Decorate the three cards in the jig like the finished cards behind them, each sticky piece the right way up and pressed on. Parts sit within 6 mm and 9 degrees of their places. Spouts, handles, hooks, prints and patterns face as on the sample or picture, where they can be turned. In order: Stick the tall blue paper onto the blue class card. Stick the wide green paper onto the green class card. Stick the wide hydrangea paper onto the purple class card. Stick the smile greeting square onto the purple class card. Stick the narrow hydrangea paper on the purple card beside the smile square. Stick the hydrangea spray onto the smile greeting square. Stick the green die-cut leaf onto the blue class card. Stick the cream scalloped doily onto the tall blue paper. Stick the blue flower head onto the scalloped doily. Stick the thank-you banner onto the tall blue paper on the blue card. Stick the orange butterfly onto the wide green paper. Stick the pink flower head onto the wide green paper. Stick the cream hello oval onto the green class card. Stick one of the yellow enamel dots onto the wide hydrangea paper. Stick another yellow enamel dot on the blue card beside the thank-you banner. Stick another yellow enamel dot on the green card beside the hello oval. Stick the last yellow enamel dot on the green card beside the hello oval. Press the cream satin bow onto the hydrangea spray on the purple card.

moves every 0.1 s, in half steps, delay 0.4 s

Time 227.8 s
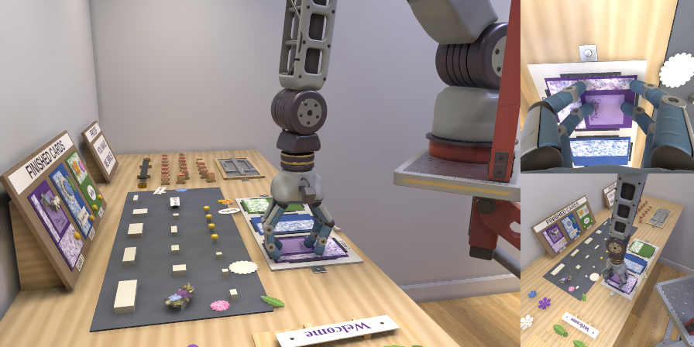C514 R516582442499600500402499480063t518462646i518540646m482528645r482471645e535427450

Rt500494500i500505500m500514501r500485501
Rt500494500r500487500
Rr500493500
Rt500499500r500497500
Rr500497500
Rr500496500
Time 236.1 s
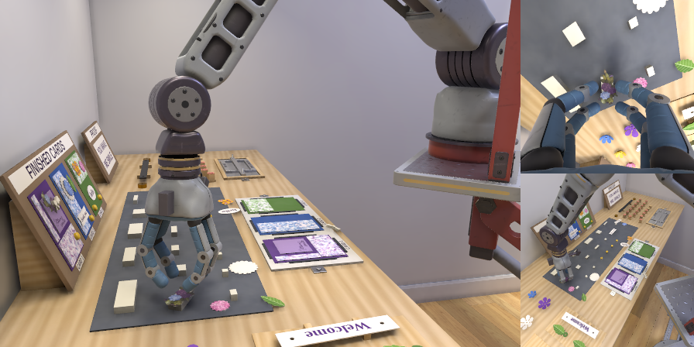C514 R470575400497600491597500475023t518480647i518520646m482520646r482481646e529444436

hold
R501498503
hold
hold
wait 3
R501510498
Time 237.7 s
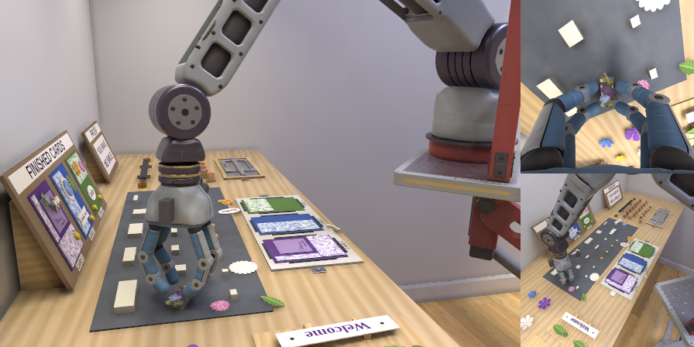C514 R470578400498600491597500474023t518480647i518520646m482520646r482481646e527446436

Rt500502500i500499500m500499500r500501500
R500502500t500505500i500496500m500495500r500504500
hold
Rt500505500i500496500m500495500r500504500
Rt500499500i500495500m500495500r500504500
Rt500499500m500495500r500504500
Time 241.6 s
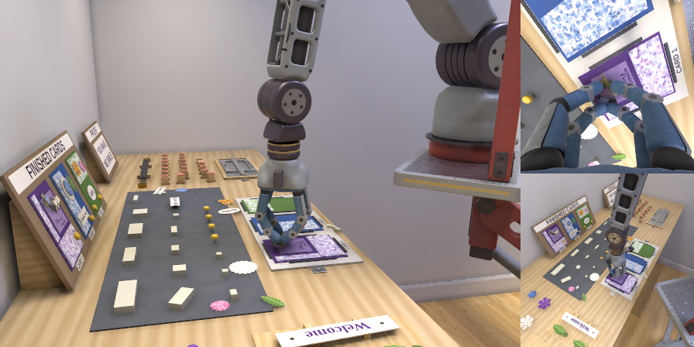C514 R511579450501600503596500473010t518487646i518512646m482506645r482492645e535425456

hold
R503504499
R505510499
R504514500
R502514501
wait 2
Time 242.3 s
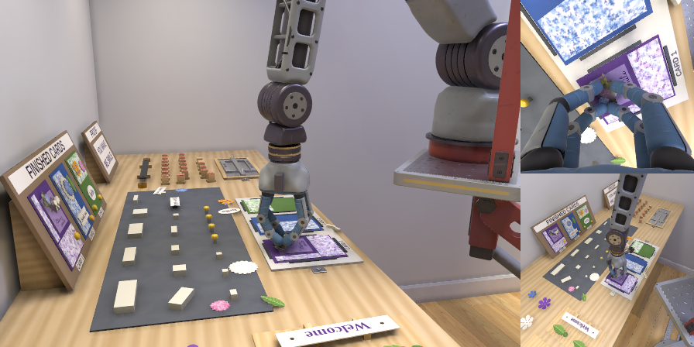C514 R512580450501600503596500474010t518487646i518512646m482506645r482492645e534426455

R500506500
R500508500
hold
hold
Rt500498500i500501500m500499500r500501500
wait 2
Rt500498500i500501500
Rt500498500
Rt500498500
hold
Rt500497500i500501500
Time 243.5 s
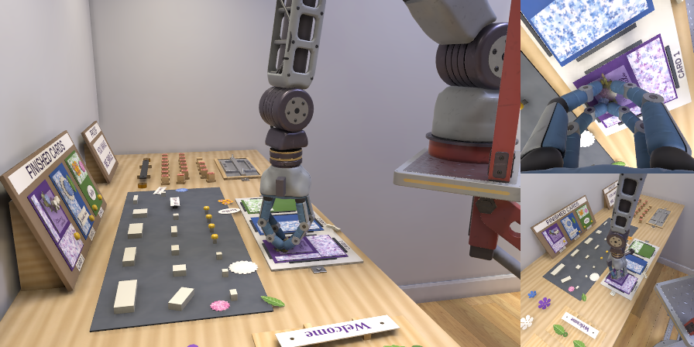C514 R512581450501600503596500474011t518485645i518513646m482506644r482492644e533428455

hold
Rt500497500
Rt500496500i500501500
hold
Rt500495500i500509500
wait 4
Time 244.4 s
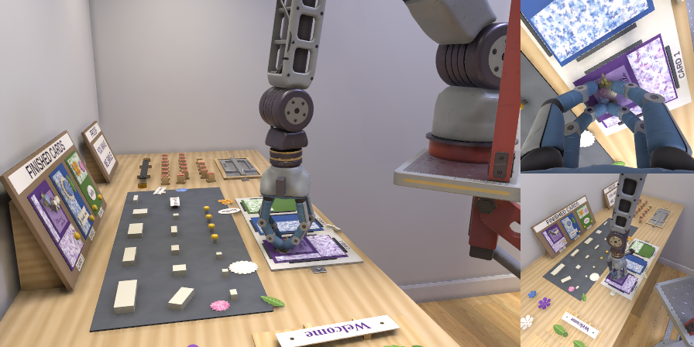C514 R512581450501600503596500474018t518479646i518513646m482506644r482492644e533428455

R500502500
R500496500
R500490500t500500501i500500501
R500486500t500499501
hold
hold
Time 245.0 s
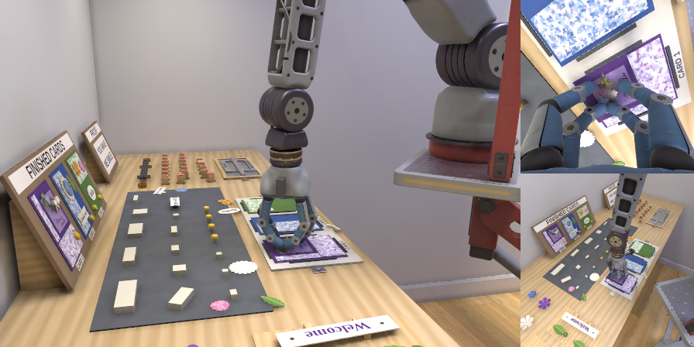C514 R512581450501600503596500474031t518475646i518522646m482506644r482492644e533427455

hold
R500494500t500502500i500497500m500512502r500490502
R500490500500502500500t500505500i500496500
R499484495500516500500i500496500
R497482485500536500500t500505500
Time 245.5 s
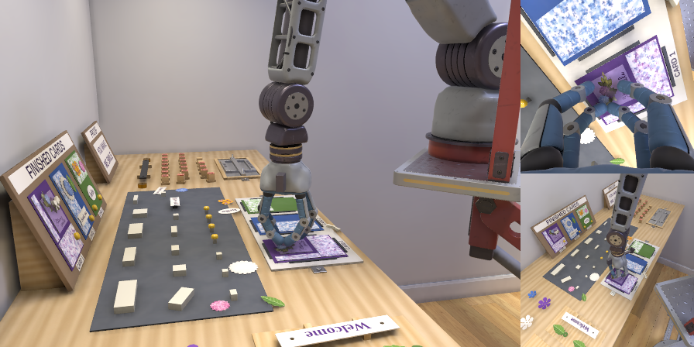C514 R512579450501600503596500474032t518474647i518522647m482506645r482492645e534426455

R492478466499558502500t500502500i500496499m500498499r500502499
R488480449499576502500t500505498i500491497m500491497r500508497
R482484430499586502500t500501500i500501500m500501500r500499500
R481490416498592503500i500503501
R479494400494594506500
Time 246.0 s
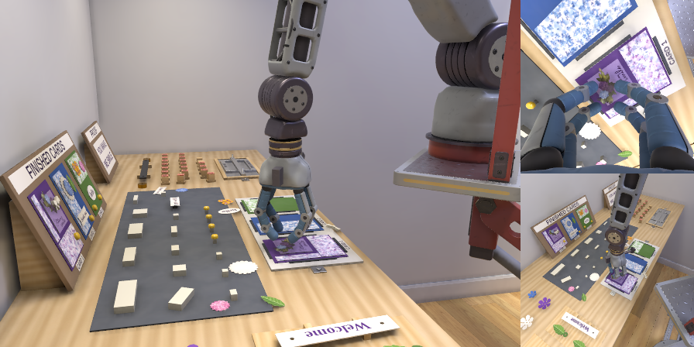C514 R512577449502600503593500463023t518480647i518518647m482518647r482483647e537424455

R478496393492594509500
R478500398492590509500
R480504406492588509500
R481510420494582510500
R486510432496574511500
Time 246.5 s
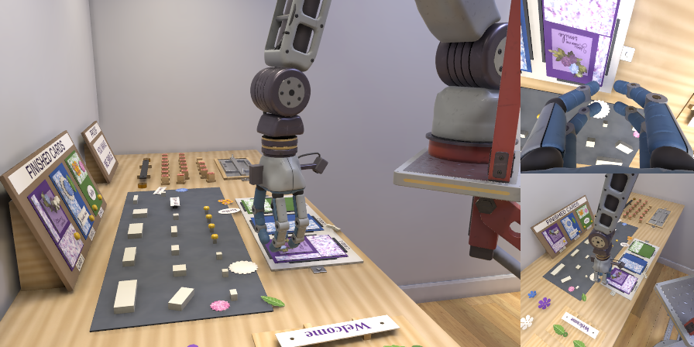C514 R507573427499600499536499407020t518482646i518517647m482518646r482483646e541423446

R490512448496560511500
R494514467498546512500
R496512484499530511500
hold
R500502500
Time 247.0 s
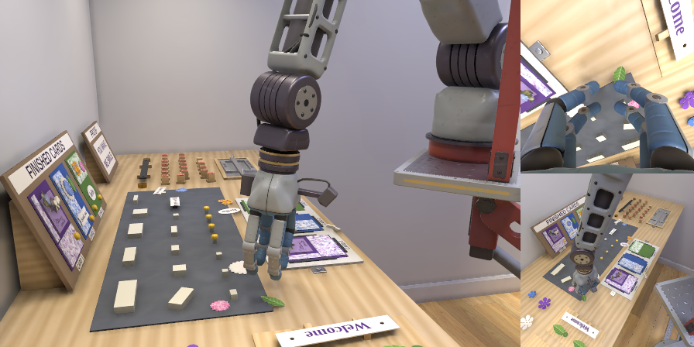C514 R502574406489599498467494406020t518482646i518518647m482518647r482482647e544428433

hold
hold
R500514500
R500526500499502502500
R498530499
R501522498
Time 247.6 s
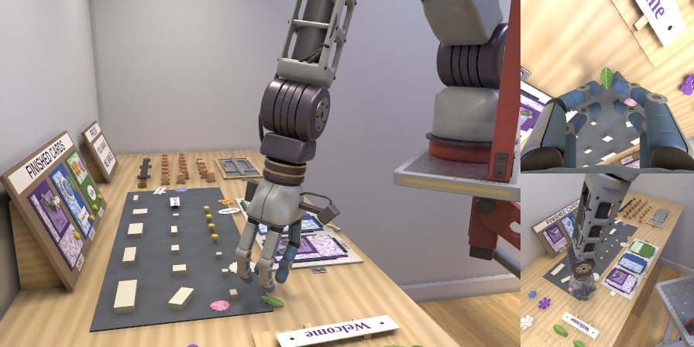C514 R502576403483599499451491413020t518482646i518518647m482518647r482482647e545430429

R500516500
R500510500
hold
R500502500
hold
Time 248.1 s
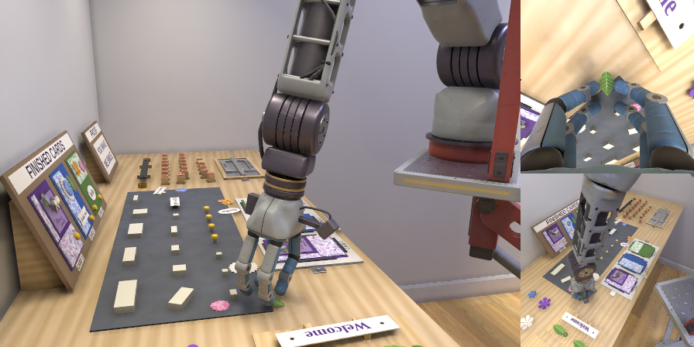C514 R502582402482598499450491414020t518482646i518518647m482518647r482482647e543434427

Ri500501500
Rt500501500i500499500m500498500r500502500
Rt500505500i500496500m500495500r500505500
hold
Rt500504500i500495500m500495500r500505500
Rt500504500i500495500m500495500r500505500
Rt500504500i500495500m500495500r500505500
Rt500504500i500495500m500495500r500505500
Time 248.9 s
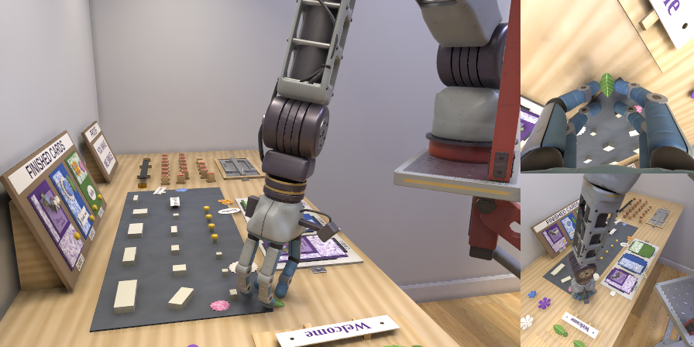C514 R501582402482598499451490414018t518483646i518517646m482516647r482484647e542434426

Rt500504500i500495500m500495500r500505500
Rt500499500i500494500m500495500r500505500
Rt500502499i500497499m500498499r500502499
Rt500506498i500493497m500494497r500506497
Rt500509497i500491496m500491495r500509495
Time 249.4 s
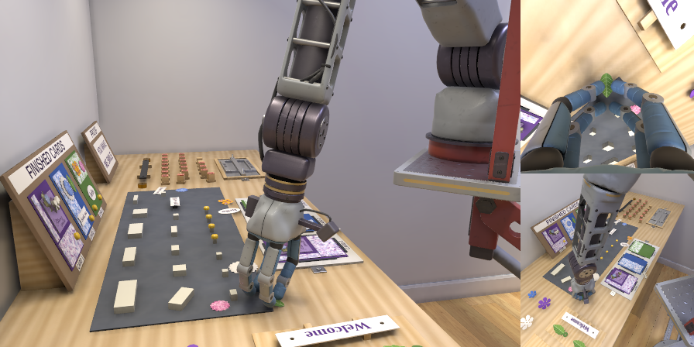C514 R501582402482598499451490414008t518489647i518513647m482509647r482491647e542434426

hold
hold
R498500499
R498496499500498500500
R500484500
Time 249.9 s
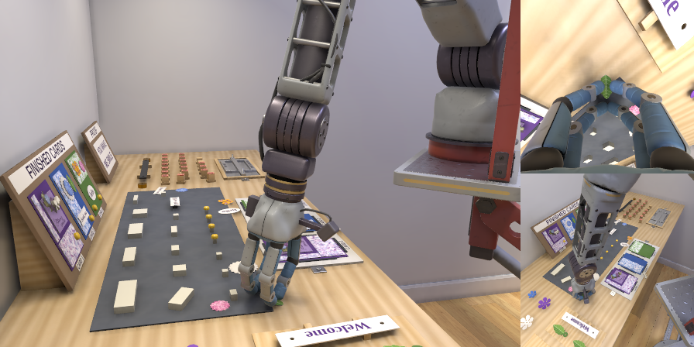C514 R502582402482598499451490414007t518489647i518512647m482506646r482494646e542434426

R500474504500498500500
R499470522501494494500
R498474545501490487500
R499480571501484482500
R500488590501480482500
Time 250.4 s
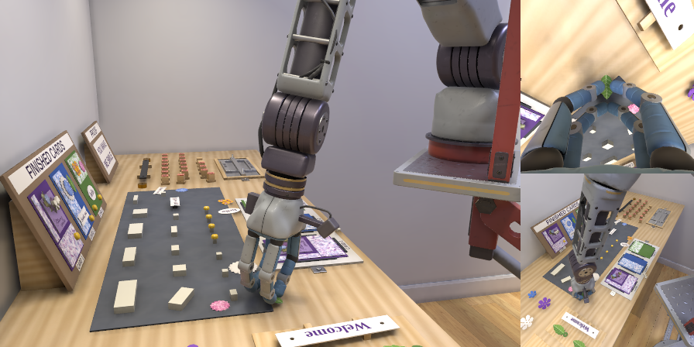C514 R501581402483598499451490413007t518489647i518512647m482506646r482494646e543433427

R499492607503476483500
R500494617504474484500
R500498622503472490500
R499498624502472497500
R500500625501472498500
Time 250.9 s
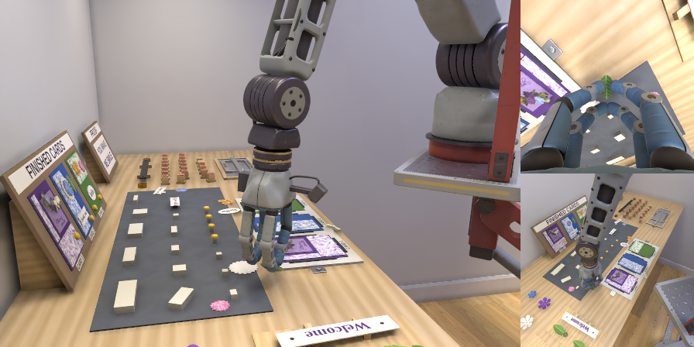C514 R501575416493600498460496409006t518490647i518512647m482506646r482494646e541428438

R500502625501472498500
R501506623500472500500
R502506621500472500500
R501510616502472501500
R500512606502472501500
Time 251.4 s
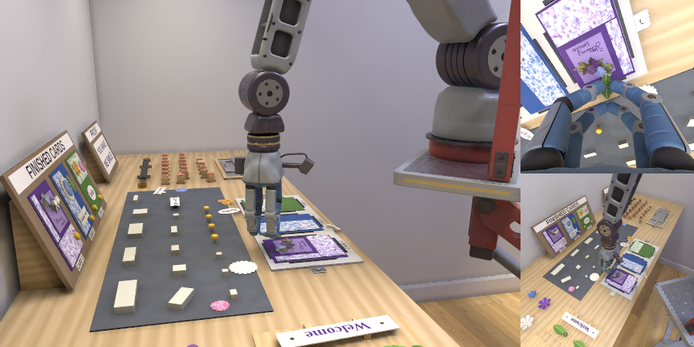C514 R501574450500600500484500401006t518490647i518512647m482506646r482494646e535425457

R500516590500476500500
R500516573500478500500
R499518550502484501500
R499516530502488501500
R500512512
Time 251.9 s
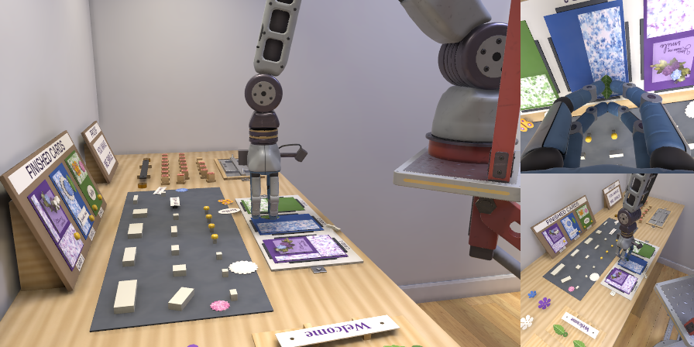C514 R502577479500600500509500400006t518490647i518512647m482506646r482494646e532425477

hold
R500500500500498500500
hold
hold
hold
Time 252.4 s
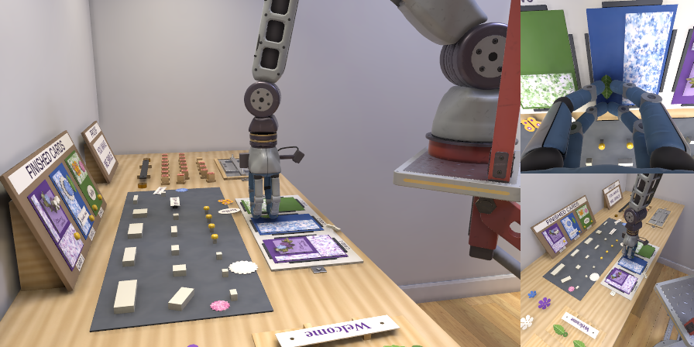C514 R502581488500600500519500402006t518490647i518512647m482506646r482494646e529428486

R502504501
R506506501500498500500
R506508501
R503506502500498500500
R499506502
hold
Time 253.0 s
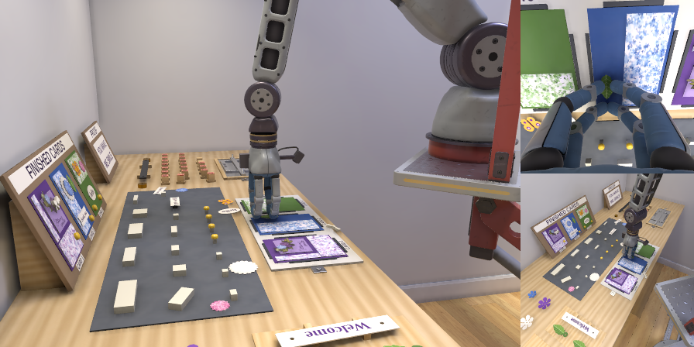C514 R502581489500600500520500402006t518490647i518512647m482506646r482494646e529428486

R500502500
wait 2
Rt500504498i500493497m500496498r500504498
R500500500t500499499i500498499m500503500r500496500
Rt500496499i500502499m500508500r500492500
Rt500496500i500503500r500492501
R500496500i500503500m500506501
R499492502
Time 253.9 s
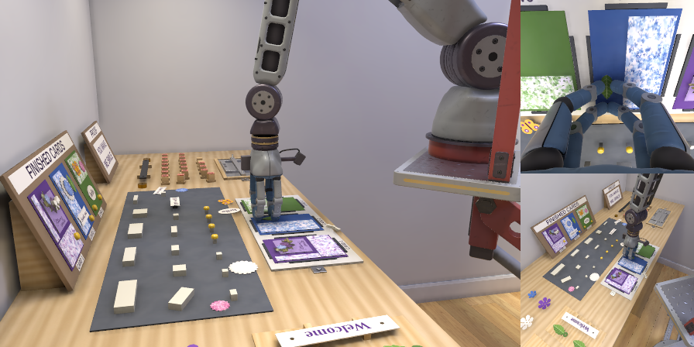C514 R502582489500600500521500402007t518490647i518512647m482506646r482494646e528429487

R492494509r500499500
R487498518
R490502517
R494504510
R498506503
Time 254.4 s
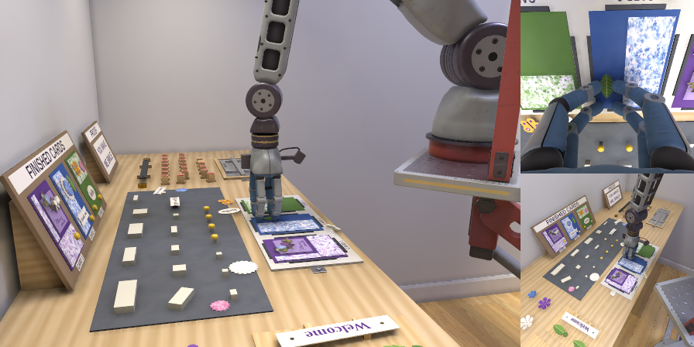C514 R502581489500600500521500402013t518486647i518515647m482514647r482486647e529428487

R499506502
hold
hold
R500498500t500498500i500501500m500502500r500498500
R500492500t500495500i500505500m500505500r500495500
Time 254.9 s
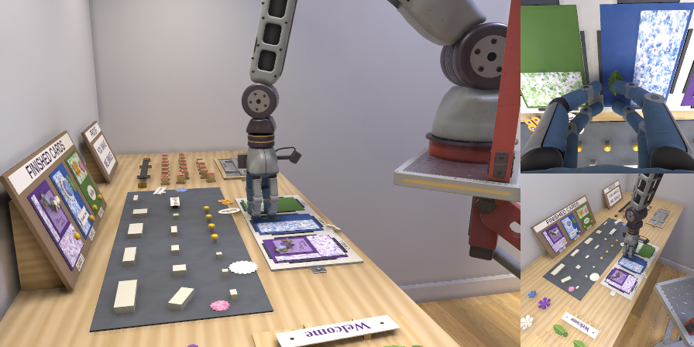C514 R500582492500600500521500402014t518485647i518515647m482515647r482485647e528429489

R499480497t500492500i500509500m500508500r500492500
R498472492t500490500i500510500m500510500r500490500
R495472472500506500500t500489500i500511500m500511500r500489500
R489476450500512500500
R484480427500518500500m500505500r500495500
R483484409501524498500
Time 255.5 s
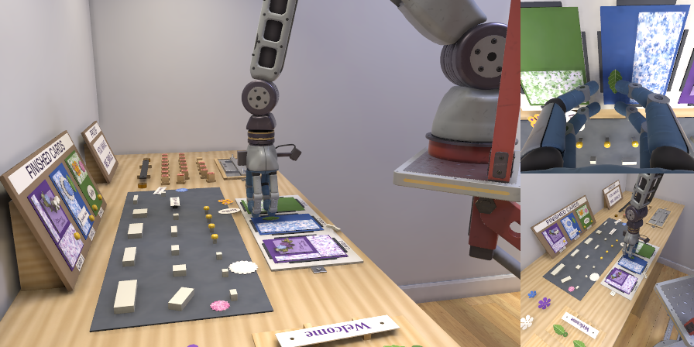C514 R500579492500600500521500402026t518479647i518521646m482520647r482480647e529428489

R478490393500528500500
R476492385500530500500
R476496380499530502500
R477500379499530502500
R476504385501530503500
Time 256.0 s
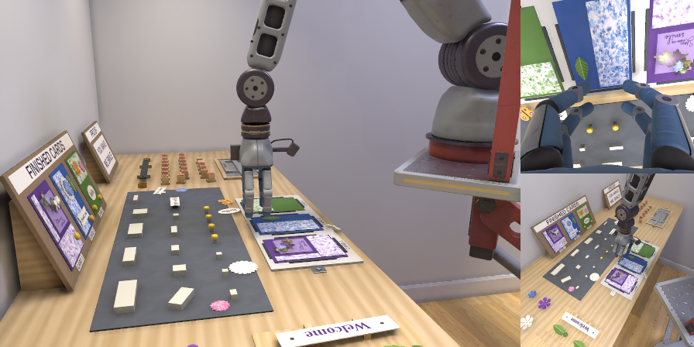C514 R497574475500600500507500400044t518470647i518530646m482530647r482470647e532424478

R478506393501530503500
R483508409501526503500
R487512426499524502500
R489514450499518502500
R493514468499514502500
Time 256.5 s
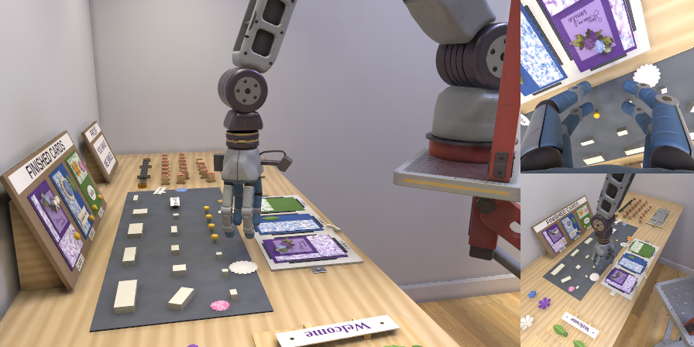C514 R491573445499600501481501402045t518470647i518530646m482530647r482470647e533426459

hold
R500504496499502502500
hold
hold
hold
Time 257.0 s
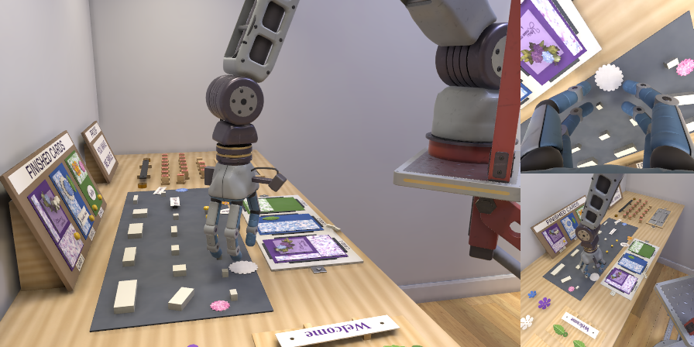C514 R488576430498600501464500407045t518470647i518530646m482530647r482470647e532431448

R498512499
R498524499500502500500
R500528500
R502522501
R500516500
R498510499
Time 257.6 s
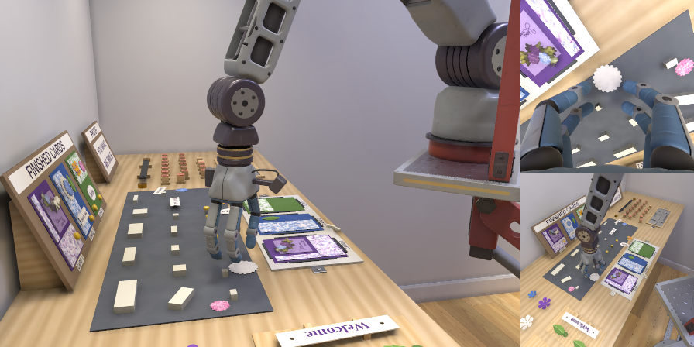C514 R488577430497600501464500407045t518470647i518530646m482530647r482470647e532432447

R500506500
R500502500
hold
hold
R500502500
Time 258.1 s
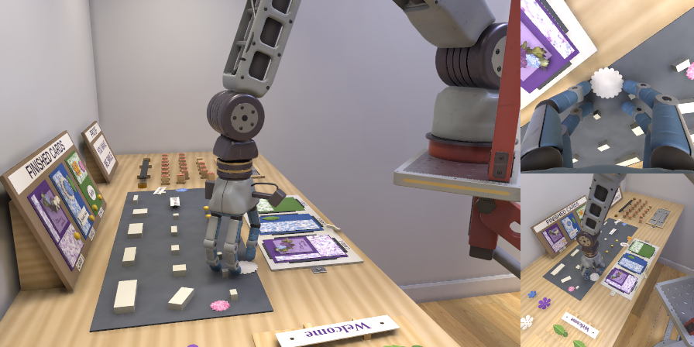C514 R488582430497600501463500407045t518470647i518530646m482530647r482470647e529436446

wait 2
Rt500504500i500497501m500496500r500504500
Rt500508500i500494501m500492500r500507500
Rt500510500i500490501m500489500r500510500
Rt500506500i500489500m500494500r500505500
Rt500505500i500493500m500495500r500506500
Rt500503499i500495498m500497499r500503499
Rt500507497i500490496m500492497r500507497
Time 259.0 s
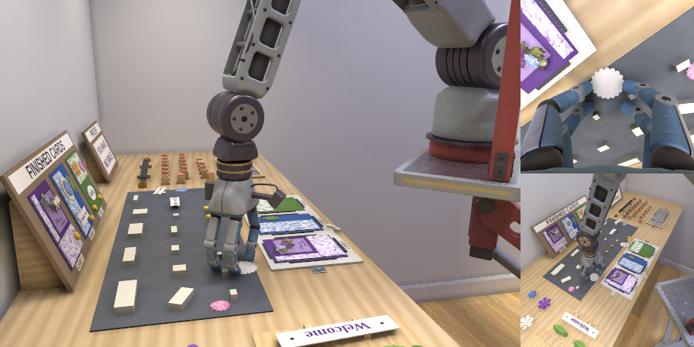C514 R488582430497600501463499407040t518473647i518529647m482527647r482473647e529436446

Ri500490497r500506498
Rr500504499
Rm500499500
hold
hold
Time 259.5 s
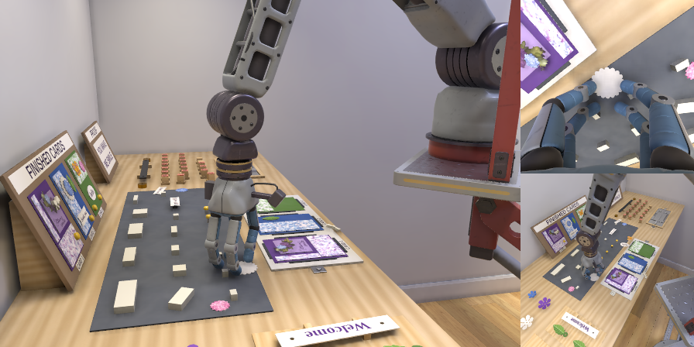C514 R488582430497600500463499407033t518478647i518527647m482517646r482482646e529436446

R502500501502500501500
R502494501
R500484500
R501474503
R506470522
R514470545501500498500
R521478572499498497500
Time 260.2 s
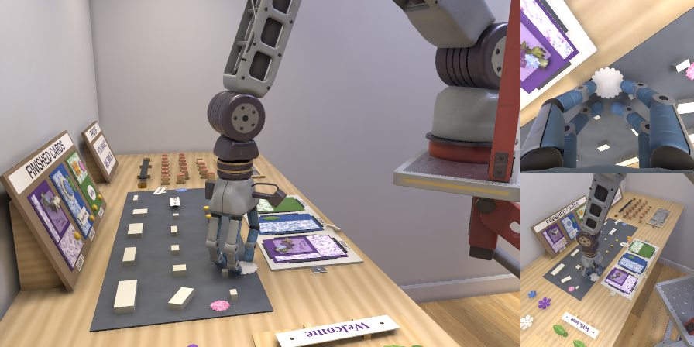C514 R488582430497600501463500407033t518478647i518527647m482513645r482486645e530436446

R528486592498498496500
R533494611498498496500
R537498620500496496500
R536504619
R534508609501496498500
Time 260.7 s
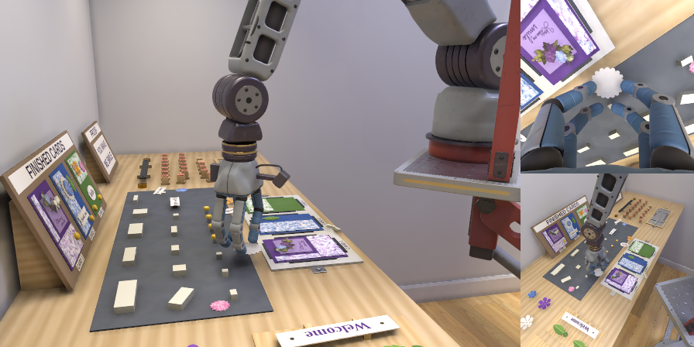C514 R490575438497600501464500407033t518478647i518527647m482513645r482486645e533429452

R530514593
R524518576500498500500
R515520550
R509520528500498500500
R505512512
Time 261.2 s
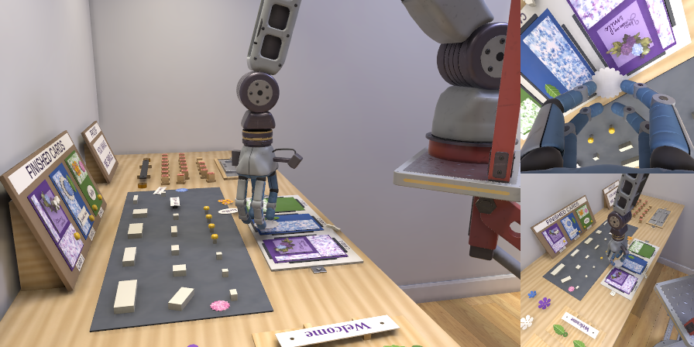C514 R499575467500600500467500406033t518478647i518527647m482513645r482486645e532425471

hold
hold
hold
hold
R499504502
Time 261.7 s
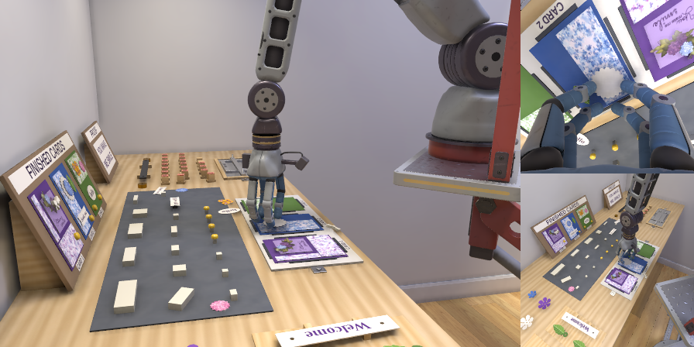C514 R503580479500600500468500405033t518478647i518527647m482513645r482486645e530427479

R500506504500498500500t500506499i500490498m500501500r500499500
R500508504i500491498
R501508503t500505499
R500506500r500499500
hold
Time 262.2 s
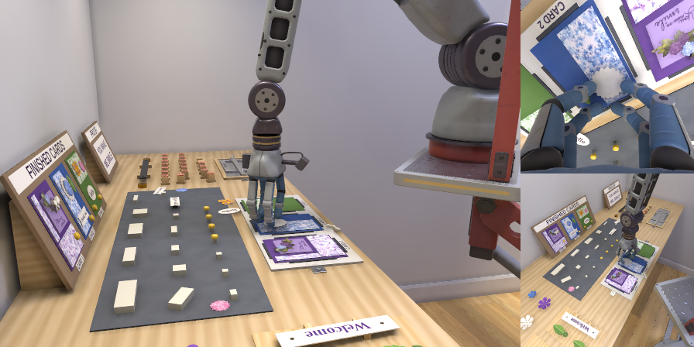C514 R503580479500600500468500405033t518478647i518527647m482513645r482486645e530427479

Rm500501500
hold
Ri500492498r500499500
Rt500502499i500494499m500504501r500496501
R500500500t500498499i500499499m500509501r500491501
Rt500494500i500502500m500513502r500488502
Rr500490501
Rt500496500i500503500
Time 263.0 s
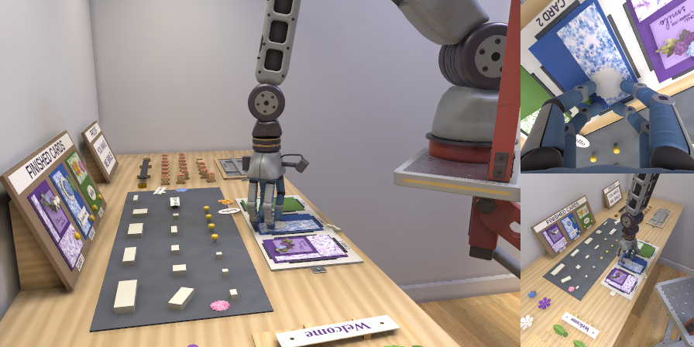C514 R503581480500600500469500405033t518477647i518527647m482515645r482484645e529428480

hold
Ri500501500
hold
R500496500
R500492500
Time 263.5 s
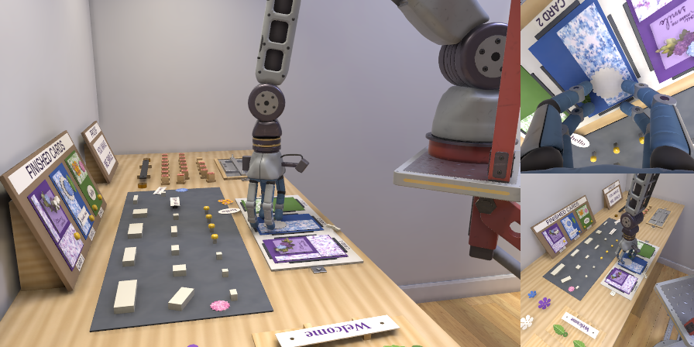C514 R503581480500600500469500405042t518471647i518529647m482528647r482471646e529428480

R504494509
R506498517
R504502516
R502504508
R500506504
R499504502
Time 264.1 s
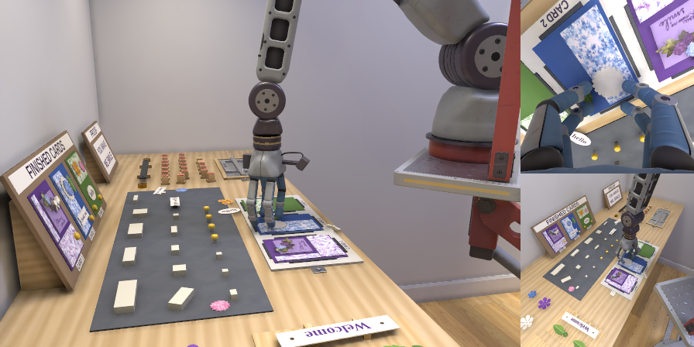C514 R504580481500600500469500405042t518471647i518529647m482528647r482471646e529427480

hold
R500502500
hold
R500502500
Rt500502500i500498500m500498500r500501500
R500498500t500505500i500495500m500496500r500505500
